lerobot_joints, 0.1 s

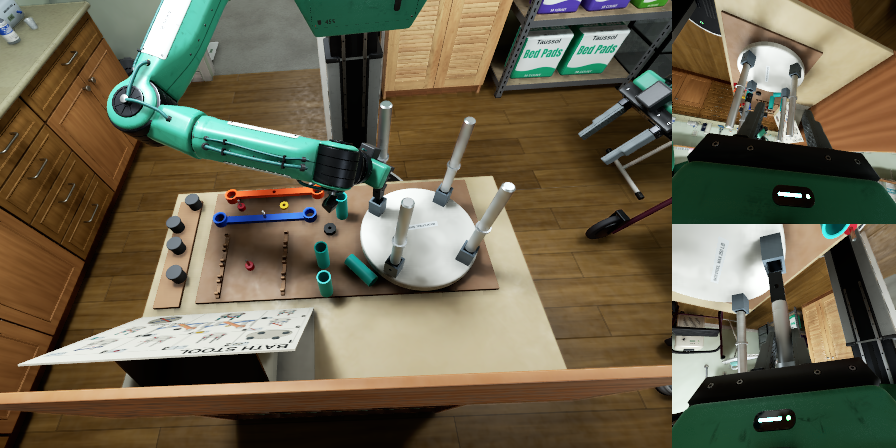R joints 61 31 -84 101 110 -71 -79, 413 6 208, -55 49 -68, -66 -75 -1, 22. L joints 73 82 -83 105 123 -63 -72, 507 390 314, 9 -64 -76, 99 14 0, 56. Torso joints 777. Base. Camera 916 -107 766, -54 0 -84, 8 100 -5
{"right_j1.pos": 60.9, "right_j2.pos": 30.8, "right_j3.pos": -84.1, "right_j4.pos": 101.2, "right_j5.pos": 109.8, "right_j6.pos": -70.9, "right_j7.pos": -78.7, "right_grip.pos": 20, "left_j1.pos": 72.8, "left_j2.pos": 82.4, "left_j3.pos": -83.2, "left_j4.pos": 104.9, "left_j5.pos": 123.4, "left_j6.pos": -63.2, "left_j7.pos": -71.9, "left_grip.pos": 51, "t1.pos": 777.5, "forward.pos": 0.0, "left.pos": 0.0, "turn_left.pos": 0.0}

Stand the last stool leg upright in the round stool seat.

{"right_j1.pos": 60.6, "right_j2.pos": 30.7, "right_j3.pos": -84.2, "right_j4.pos": 100.8, "right_j5.pos": 109.6, "right_j6.pos": -70.8, "right_j7.pos": -79.0, "right_grip.pos": 0, "left_j1.pos": 72.8, "left_j2.pos": 82.4, "left_j3.pos": -83.2, "left_j4.pos": 104.9, "left_j5.pos": 123.4, "left_j6.pos": -63.2, "left_j7.pos": -71.9, "left_grip.pos": 51, "t1.pos": 777.5, "forward.pos": 0.1, "left.pos": 0.1, "turn_left.pos": 0.0}
